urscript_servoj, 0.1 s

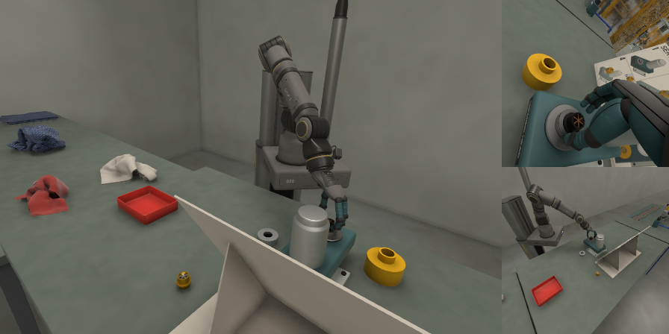R joints 67 30 63 118 -44 16 13, 506 -41 962, 0 0 -100, 98 18 0, 45, tips 13 10 105, 18 68 106, 3 67 106. Torso joints 578. Base. Camera 1006 -305 1308, -91 13 -38, 13 99 3
servoj([1.1747, 0.5322, 1.0993, 2.0585, -0.7744, 0.2775, 0.2316])
rq_move(111)
set_thumb([0.013, 0.010, 0.105])
set_index([0.018, 0.068, 0.106])
set_middle([0.003, 0.067, 0.106])
set_torso([0.578])
set_base([0.000, 0.000, 0.0000])

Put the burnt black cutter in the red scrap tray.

servoj([1.1448, 0.5308, 1.0604, 2.0664, -0.7908, 0.2495, 0.2482])
rq_move(130)
set_thumb([0.013, 0.013, 0.105])
set_index([0.018, 0.065, 0.106])
set_middle([0.003, 0.065, 0.106])
set_base([0.000, 0.000, 0.0006])
